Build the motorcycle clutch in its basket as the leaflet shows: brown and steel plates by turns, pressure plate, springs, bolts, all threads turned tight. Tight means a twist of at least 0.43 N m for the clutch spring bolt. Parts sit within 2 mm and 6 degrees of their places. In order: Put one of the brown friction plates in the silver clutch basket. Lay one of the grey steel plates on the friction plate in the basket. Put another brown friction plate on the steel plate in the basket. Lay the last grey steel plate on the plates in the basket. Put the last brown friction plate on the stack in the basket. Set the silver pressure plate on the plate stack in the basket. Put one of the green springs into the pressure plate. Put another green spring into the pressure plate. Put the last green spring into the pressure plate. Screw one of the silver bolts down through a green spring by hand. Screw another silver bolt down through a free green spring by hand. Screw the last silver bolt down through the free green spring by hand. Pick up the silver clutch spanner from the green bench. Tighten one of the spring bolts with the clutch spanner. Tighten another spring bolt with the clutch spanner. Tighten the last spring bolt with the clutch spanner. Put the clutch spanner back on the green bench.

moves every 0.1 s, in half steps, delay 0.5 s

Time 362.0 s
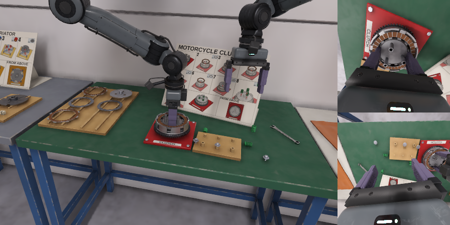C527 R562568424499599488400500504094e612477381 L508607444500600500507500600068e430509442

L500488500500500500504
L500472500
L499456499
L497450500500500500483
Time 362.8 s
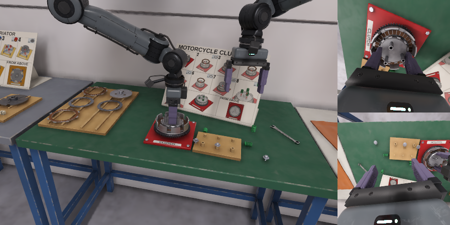C527 R562568424499599488400500504094e612477381 L508604444500600500507500600063e428510441

L420502553e439492509
L415500559e436488507
L412500559e438486505
L410502560500502500500e441484508
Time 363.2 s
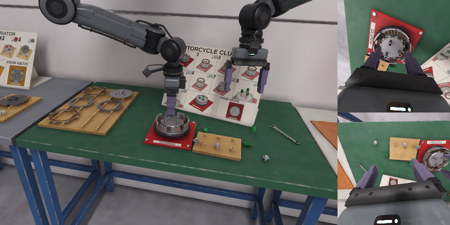C527 R562568424499599488400500504094e612477381 L506596445500600500506500600067e423510439

L410502560e445482509
L412500559e448480512
L415500559
L413502560
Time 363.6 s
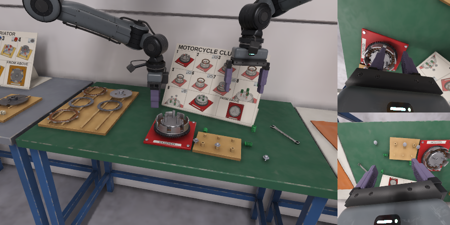C527 R562568424499599489400499504094e612477381 L489595456500600500507500600046e410508441

L412514559
L413530557499502501500
L423548553
L435558548
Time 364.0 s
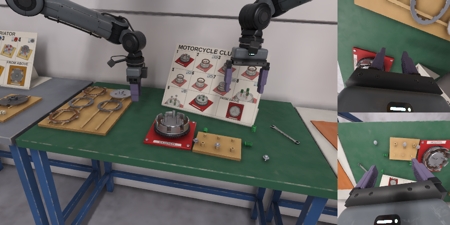C527 R562568424499599489400499504094e612477381 L470596470500600500508500600046e397504443

L456548529
L476528515
L491512506
hold
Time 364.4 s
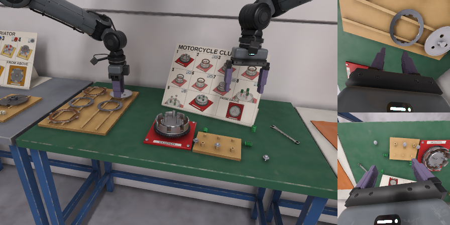C527 R562568424499599489400499504094e612477381 L450599483500600500508500600046e388499447

hold
hold
hold
hold
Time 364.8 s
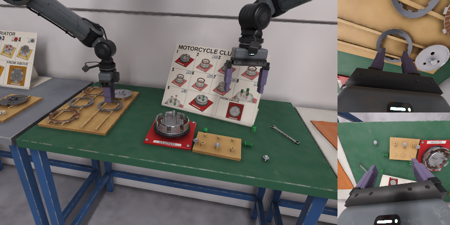C527 R562568424499599489400500504094e612477381 L440609490500600499508501600046e388498450

L500512500
L499522499
L501526499
L500526500
L499518501
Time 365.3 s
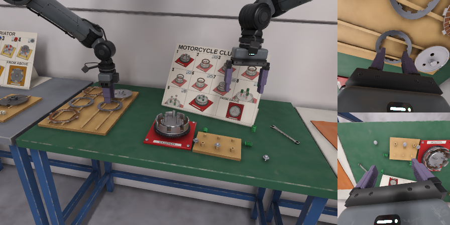C527 R562568424499599488400500504094e612477381 L440609490500600500508500600046e388498451

L500506500500500500518
L500502500
hold
L499502499
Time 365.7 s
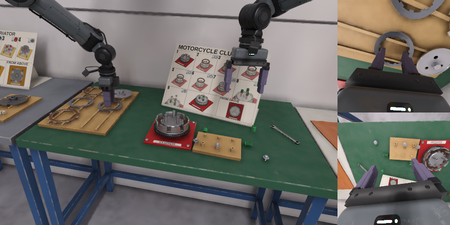C527 R562568424499599488400500504094e612477381 L440614490500600499508501600046e390499451

hold
hold
hold
hold
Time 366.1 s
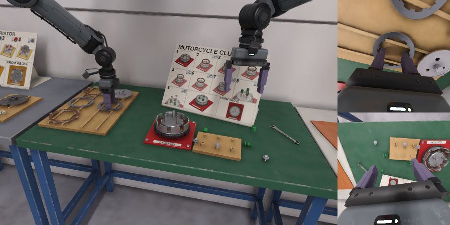C527 R562568424499599488400500504094e612477381 L440616490500600500508500600046e391499451

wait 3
L499502499
hold
hold
L499490499
L500474497
L510450493
L527432485501496499500
L548430469500492500500
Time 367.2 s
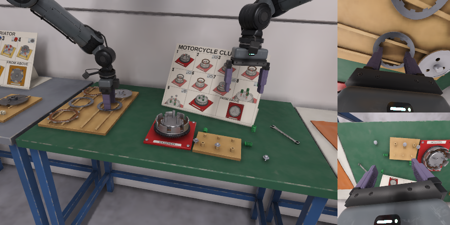C527 R562568424499599488400500504094e612477381 L440616490500600500508500600059e391499451

L567440454500488500500
L582462447500486500500
L588482441500486500500
L591494438500486500500
